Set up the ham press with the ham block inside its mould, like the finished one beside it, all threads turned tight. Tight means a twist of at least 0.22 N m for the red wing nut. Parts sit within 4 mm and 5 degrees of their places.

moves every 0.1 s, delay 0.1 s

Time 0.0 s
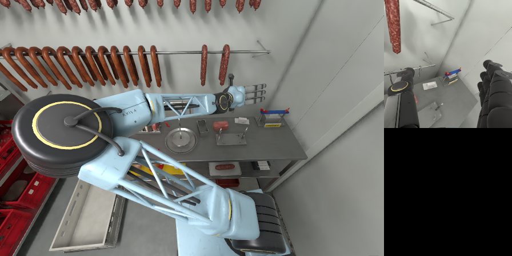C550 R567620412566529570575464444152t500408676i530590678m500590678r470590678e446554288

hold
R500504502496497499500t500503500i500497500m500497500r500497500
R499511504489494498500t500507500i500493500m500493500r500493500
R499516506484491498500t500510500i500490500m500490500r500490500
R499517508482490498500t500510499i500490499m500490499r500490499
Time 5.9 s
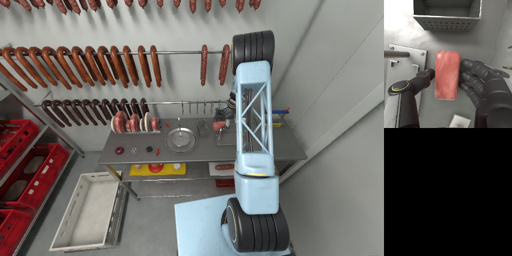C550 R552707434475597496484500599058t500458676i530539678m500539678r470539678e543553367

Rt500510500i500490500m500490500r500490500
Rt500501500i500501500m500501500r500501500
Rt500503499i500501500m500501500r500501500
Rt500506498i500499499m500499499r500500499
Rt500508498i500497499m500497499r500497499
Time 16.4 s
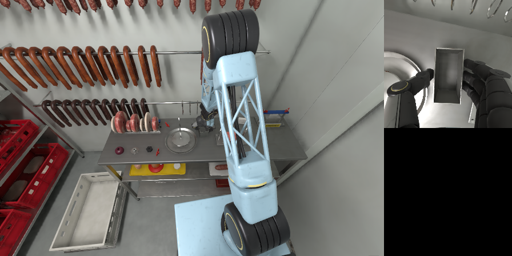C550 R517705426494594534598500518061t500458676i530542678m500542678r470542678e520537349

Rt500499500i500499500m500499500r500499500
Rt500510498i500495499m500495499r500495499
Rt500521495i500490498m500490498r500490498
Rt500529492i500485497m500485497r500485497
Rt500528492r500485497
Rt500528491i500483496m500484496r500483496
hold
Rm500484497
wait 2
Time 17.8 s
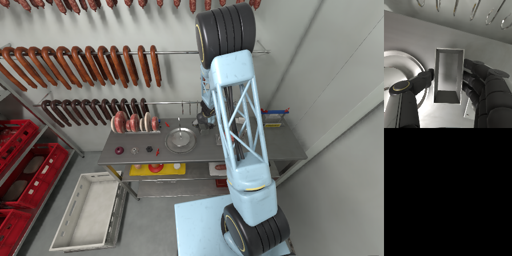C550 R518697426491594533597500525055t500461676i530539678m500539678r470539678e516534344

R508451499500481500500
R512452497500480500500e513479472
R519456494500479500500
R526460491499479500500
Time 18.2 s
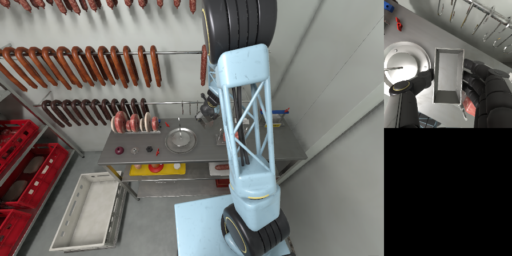C550 R521678425483594530587500550055t500461676i530539678m500539678r470539678e518525332

R535467488499480500500
R540474486500480500500
R543481484500480500500
R545485484500480500500
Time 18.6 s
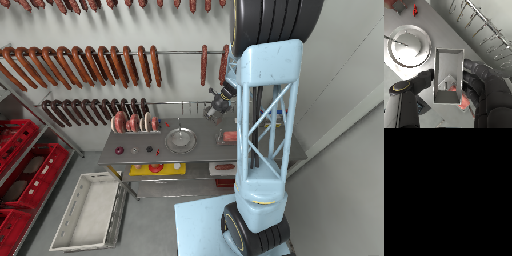C550 R536665419475594523566499575055t500461676i530539678m500539678r470539678e532518323

R546489484499480500500
R546491484499480501500
R546496484499480500500
R545503484500480500500e518506512
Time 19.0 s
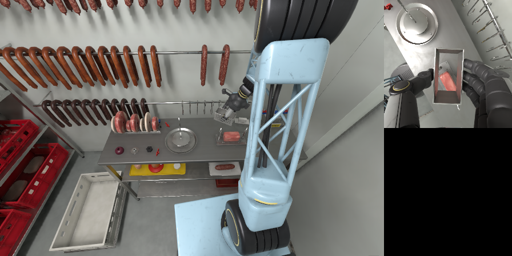C550 R555661412469594515543500590055t500461676i530539678m500539678r470539678e541518324

R539516486500480500500
R531529490500480500500
R520540494499480500500
R510545497499481500500
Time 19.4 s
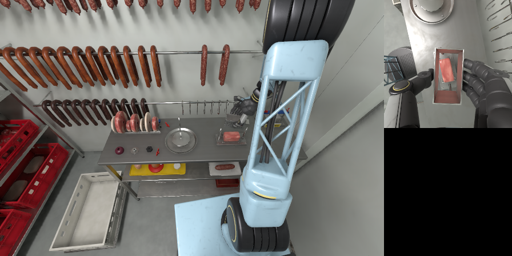C550 R567669407466594507519500598055t500461676i530539678m500539678r470539678e547521331

R502541500500483499500
R500533501500487499500
R500518500500492500500
hold
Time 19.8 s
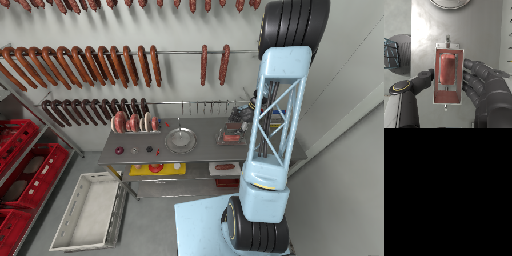C550 R568685407466594498496501600055t500461676i530539678m500539678r470539678e552532345

hold
R500498499
hold
hold
R498509500500501499500
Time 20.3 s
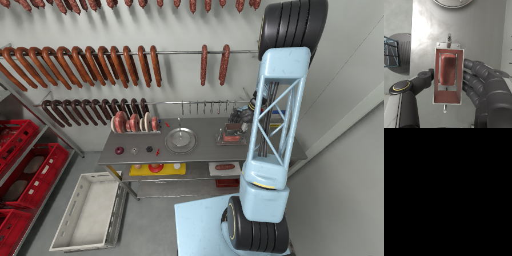C550 R568686407466594498496500600055t500461676i530539678m500539678r470539678e552532345

R496519500499502499500
R497526499
R500525499
R501521498e503512513
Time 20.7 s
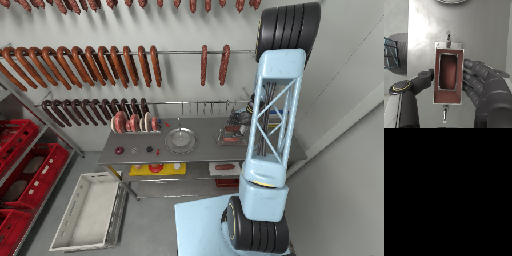C550 R567692407466594498498502600055t500461676i530539678m500539678r470539678e553535349

R500516498e501509510
R499508499
hold
hold
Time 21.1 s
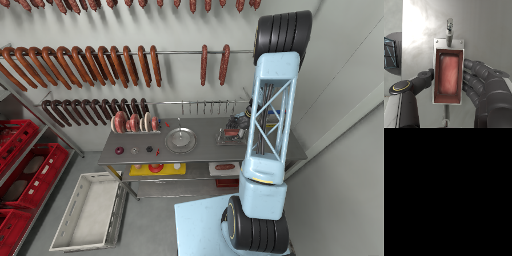C550 R567699406466594498498501600055t500461676i530539678m500539678r470539678e554539353

R500499500
hold
hold
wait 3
R500503500
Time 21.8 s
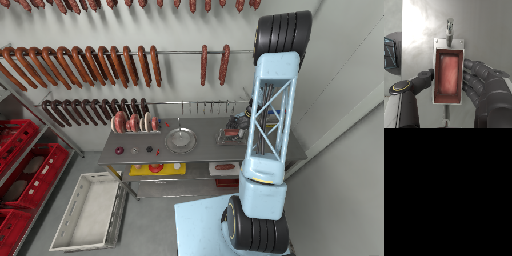C550 R567699406466594498498501600055t500461676i530539678m500539678r470539678e553539354

R500507500500499501500
R500509500
R501507500
R500504500
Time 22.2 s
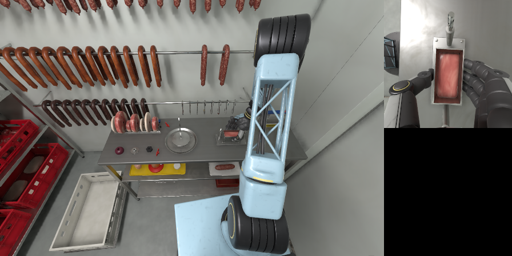C550 R567702406465594498497501600055t500461676i530539678m500539678r470539678e554541355

R500501500
hold
hold
R500501500t500515497i500492499m500492499r500492499
Rt500501500i500500501m500499500r500499500
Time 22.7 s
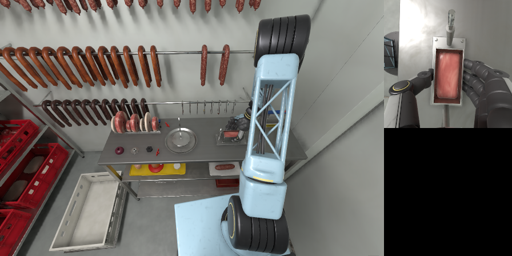C550 R567703407466594498497501600055t500461676i530539678m500539678r470539678e555541356

Rt500499500i500501500m500501500r500501500
hold
Ri500501500m500501500r500501500
Rt500500499i500501500m500501500r500501500
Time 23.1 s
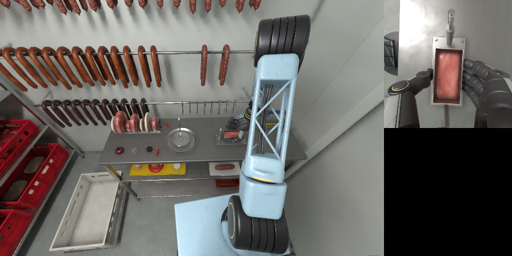C550 R567703407466594498497501600059t500458676i530540678m500540678r470540678e555541356

Rt500496500i500505500m500505500r500505500
Rt500494500i500505500m500506500r500506500
Rm500504500r500504500
Rt500497500i500501500m500501500
R500491500500501499500t500499500
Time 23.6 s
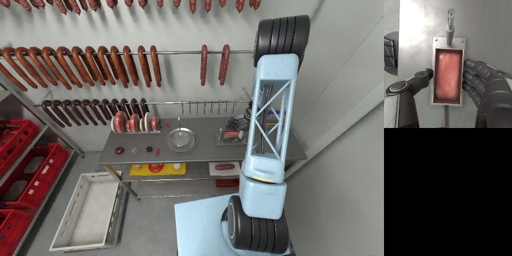C550 R567703407466594498497501600068t500453676i530545678m500545678r470545678e555541356

R500476500
R501460502500502498500
R503452505500503497500
R510455515500503497500t500503500i500496500m500497500r500497500
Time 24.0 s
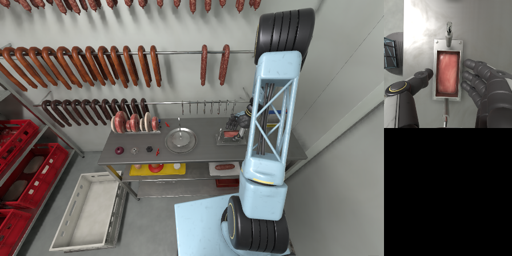C550 R568695407467594498499501600069t500453676i530545678m500545678r470545678e553536351

R518466526500503497500t500507500i500493500m500493500r500493500
R527482536500503497500t500510500i500490500m500490500r500490500e497509511
R530497542500503496500t500512500i500489500m500489500r500489500
R530507543500503496500t500502500i500498500m500499500r500499500
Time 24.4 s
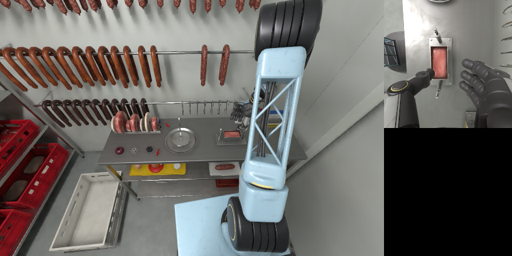C550 R574680416471596500503501600058t500458676i530539678m500539678r470539678e549533347

R530512543500504496500t500511498i500494499m500494499r500494499
R531515542500504496500t500502500i500497500m500498500r500497500
R530516542501504496500t500504500i500496500m500495500r500495500
R529517541501503496500t500504500i500497500m500498500r500498500
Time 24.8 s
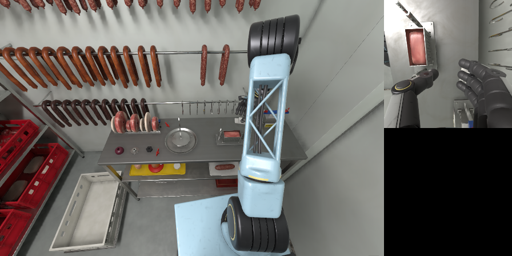C550 R588685435477597501509502600042t500467675i530531678m500532678r470532678e553547362

R529518539501503496500t500515496i500493498m500493498r500493498
R523521533501503496500t500501500i500499500m500499500r500499500
R515524522501503497500t500497501m500500501
R507520510
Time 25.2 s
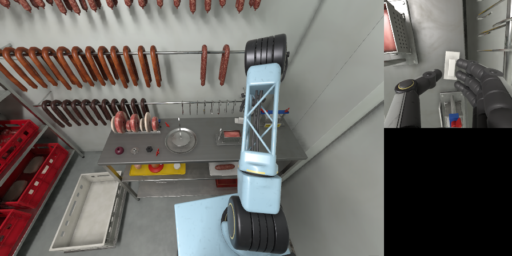C550 R599692450482598501513501599032t500473674i530527677m500528677r470528677e557560371

hold
R500502500
Ri500501500
hold
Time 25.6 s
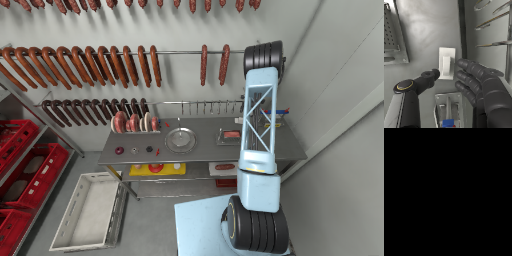C550 R600696451482598502514500599037t500469675i530529678m500530678r470529678e557562372

hold
R495514499e495506504
R492527498500501499500t500501500i500499500m500498500r500499500
R492532498t500504500i500495500m500495500r500496500
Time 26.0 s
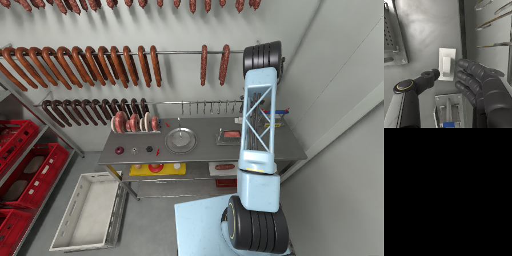C550 R599699451482598503514500599037t500469676i530529678m500530678r470529678e557562373

R497523500m500495500
R500512499t500504500i500495500m500495500r500496500
Rt500501500i500499500m500499500r500499500
Rt500506498i500497499m500496499r500497499
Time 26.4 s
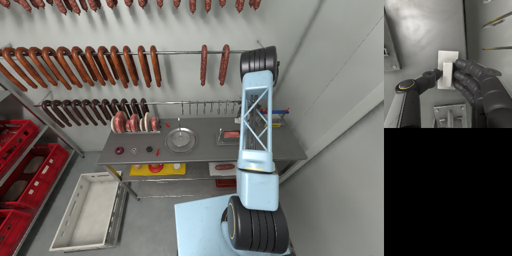C550 R597708451483599502515500599028t500473675i530524678m500524678r470525678e556567376

R500499500t500502500i500499500m500499500r500498500
Rt500504499i500498500m500497499
Rt500500501m500498500
Rt500503501i500496500m500496500r500496500
Ri500496500
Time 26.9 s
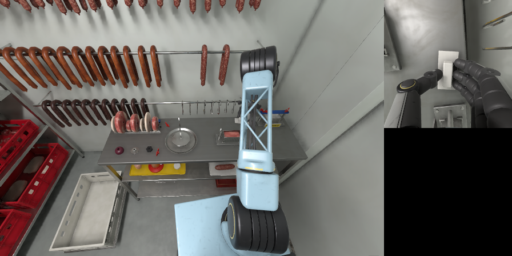C550 R597708451483599503515500599022t500476675i530522678m500521678r470523678e556567376

Rt500504500i500496500m500496500r500496500
Rt500499500i500496500m500501500r500496500
Rt500504499i500499500m500498500r500499500
Rt500510496i500496498m500495498r500497498
Rt500517493i500494497m500492497r500494497
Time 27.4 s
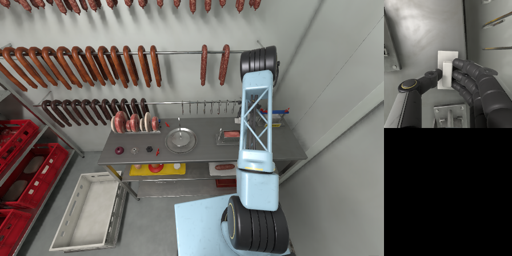C550 R597708451483599503515500599020t500476676i530519678m500520678r470519678e556567376

Rt500517493i500492497m500491497r500493497
Rt500516494
Rr500493498
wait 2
R492488496501499500500
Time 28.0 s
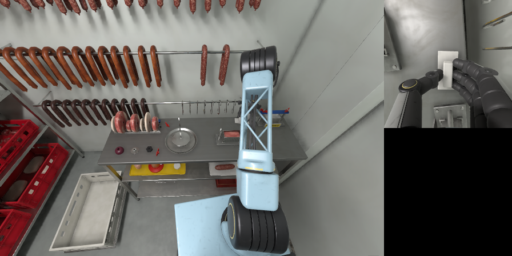C550 R597708451483599503515500599016t500479675i530519677m500519678r470520677e556567376

R483476491
R470470484501497499500
R462474479501496499500
R457479475501495499500e471466476
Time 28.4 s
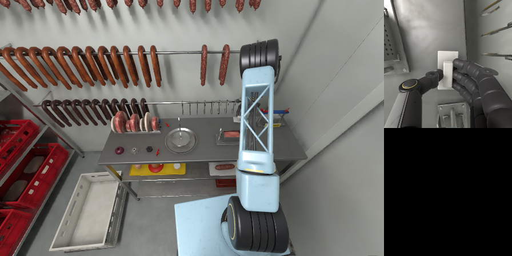C550 R591700448484599504513498599016t500479675i530519678m500519678r470520677e552559371

R459479471502496499500
R464479465502496498500
R472479460501495499500
R481480455501495499500
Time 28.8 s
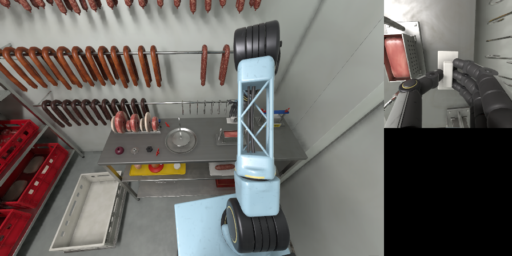C550 R575692436486599506507495600016t500479675i530519678m500519678r470520677e542544360

R488481452501495499500
R494483450501496499500
R496488452501496499500
R498500464501496499500
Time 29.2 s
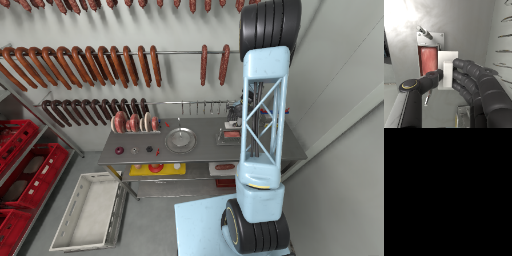C550 R569685417487599508500492600016t500479675i530519678m500519678r470520677e540530344

R499510478e501497495
R500511491
R500506497
hold
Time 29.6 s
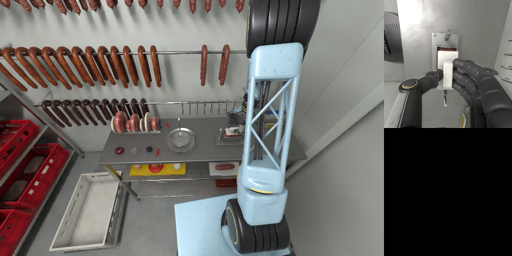C550 R568686407488599509497491600016t500479675i530519678m500519678r470520677e541527339

hold
hold
hold
R500499500
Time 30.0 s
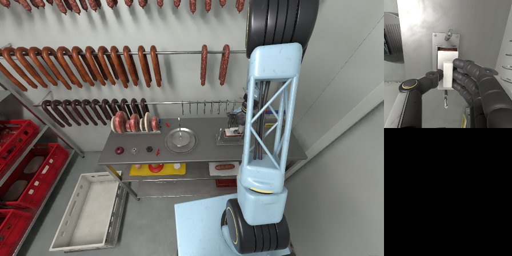C550 R568687407488599508497491600016t500479675i530519678m500519678r470520677e541527339

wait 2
R498503500502500500500
R496506499503501500500
R497508499503501500500
R499506499
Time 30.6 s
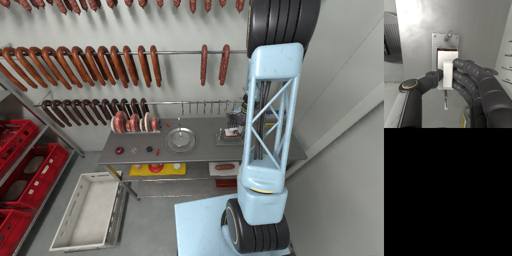C550 R567688407488599510497489599016t500479675i530519678m500519678r470520677e542527339

R499505498
R497503497
R496501497
R497500497
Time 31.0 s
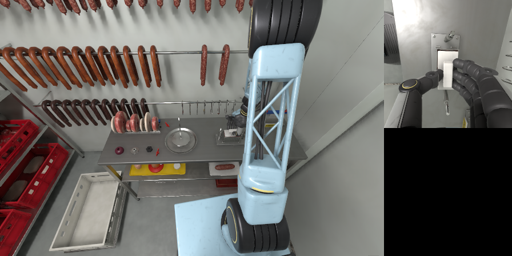C550 R567690406488599512498488599016t500479675i530519678m500519678r470520677e543527340

R499501499499500500500t500514495r500492497
R501503501497500501500
R503506504494500503500
R504507505492500504500
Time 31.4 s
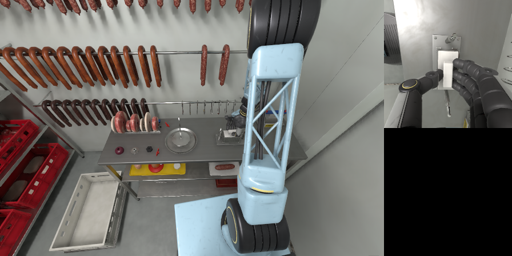C550 R566691406487599510498490599016t500479675i530519678m500519678r470519677e542528341

R503505504494500503500
hold
hold
hold
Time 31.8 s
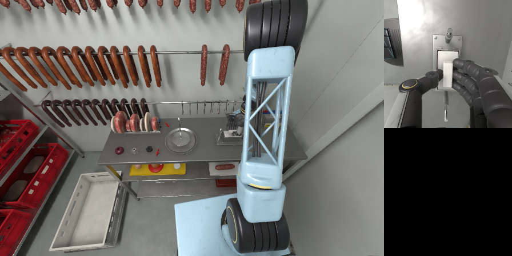C550 R567692407483599503498497600016t500479675i530519678m500519678r470519677e543532346

R500501500t500511496i500494498m500493497r500494498
Rt500504499i500498499m500498499r500498499
Rt500499500i500501500m500501500r500501500
hold
Rt500499500i500501500m500501500r500501500
Rt500499500
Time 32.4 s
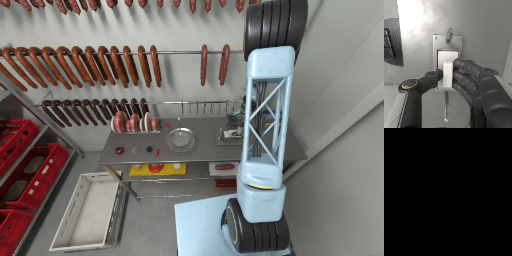C550 R567693407483599503498497600020t500477675i530521678m500521678r470521677e543531346

Rt500497500i500503500m500503500r500503500
Rt500496500i500503500m500503500r500503500
Rt500497500i500503500m500503500
Ri500502500m500502500
R500497500t500499500i500502500m500502500r500501500
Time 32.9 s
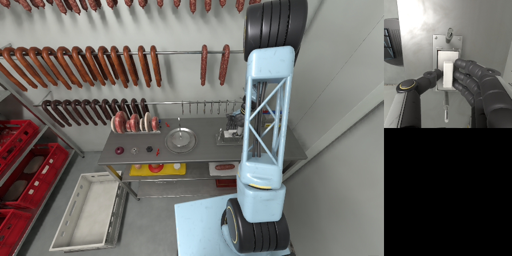C550 R567693407483599503498497600027t500474675i530524678m500524678r470524678e543532346

R500485500500502500500t500499500
R500471500500506501500
R497459500500511501500
R493456502500515501500t500497500i500502500m500502500r500503500
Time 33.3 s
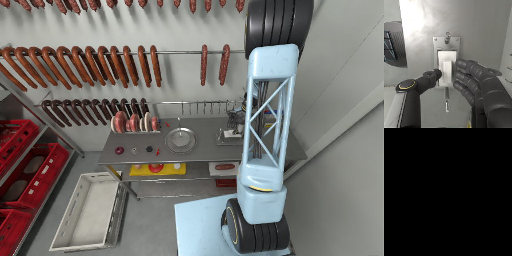C550 R567685407483598504503497600029t500473675i530525678m500526678r470525678e542529342

R482461506500516501500t500494500i500506500m500505500r500506500
R472470510500517501500t500491500i500509500m500508500r500509500
R462484514500517500500t500489500i500510500m500510500r500511500e474495487
R457496517500517500500t500488500i500511500m500511500r500511500e472501496
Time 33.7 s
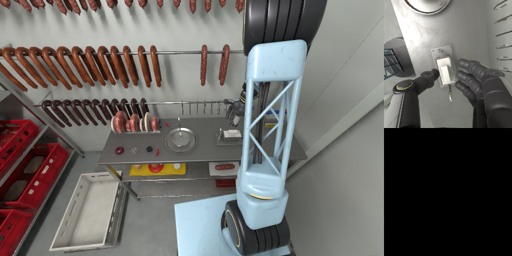C550 R559671410483598508526497596042t500466676i530532678m500532678r470532678e536522331

R454505517500517501500t500488500i500511500m500512500r500511500e473505502
R456510517501517501500t500488500i500512500m500512500r500511500
R457512516501517501500t500488500i500512500m500512500r500512500
R456513516501517501500t500488500i500512500m500512500r500512500
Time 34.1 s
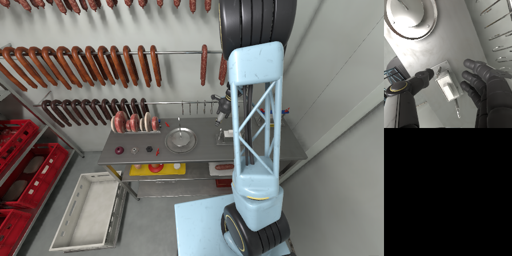C550 R541673416485598512549497587069t500453676i530546678m500546678r470545678e525523331

R456513516501517501500t500488500i500511500m500511500r500512500
R457513516501517500500t500488500i500511500m500511500r500511500
R457512516501516500500t500490500i500509500m500509500r500509500
R456512516501516501500r500505500
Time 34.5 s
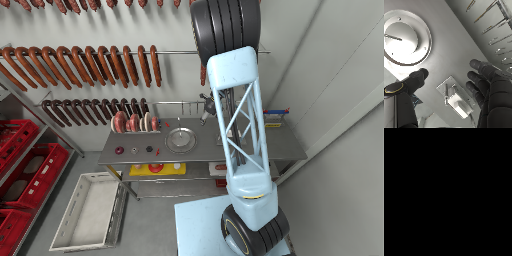C550 R524678423488598516568497573097t500439676i530560678m500560678r470560678e513527333

R456512516501517501500e462516503
R456512516502517501500
R455513516502517500500
R456513516502517500500
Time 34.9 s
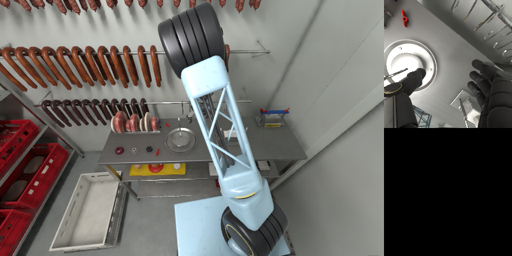C550 R506683430491598519584497555105t500435676i530563678m500563678r470563678e499534335

R456512516501517500500
R456512516501517500500
R456512516502516500500
R456512516502516501500
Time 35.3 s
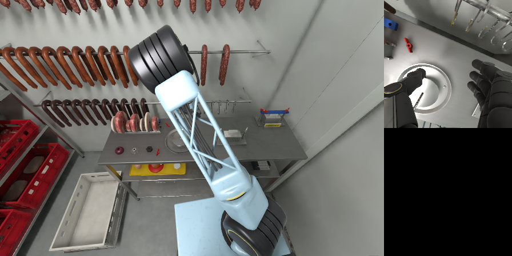C550 R486689437497598522595496530105t500435676i530563678m500563678r470563678e477547334

R456512516502517501500e456534494
R456513516501517500500
R456513516501516500500
R459511516502516500500
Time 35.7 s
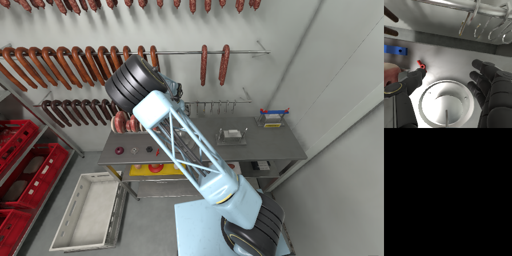C550 R469694444502597523600496507105t500435676i530563678m500563678r470563678e460562332

R466509513502513500500
R473507509501510500500
R485505505
R496501503501502501500
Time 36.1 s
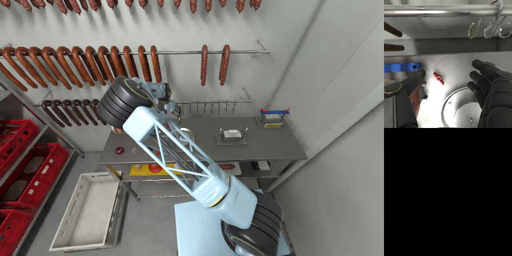C550 R458697448506597523600496492105t500435676i530563678m500563678r470563678e453571331

hold
hold
R500500500
hold
hold
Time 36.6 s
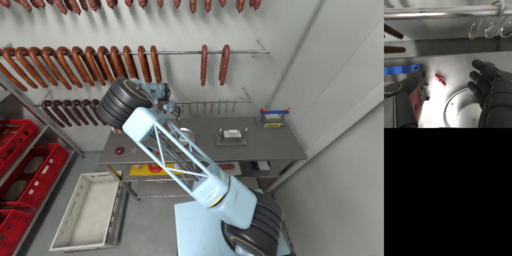C550 R457697448505597524600497492105t500435676i530563678m500563678r470563678e452572331

R490506500495502500500
R479514500489503500500
R476523501486504501500
R481527501487504501500
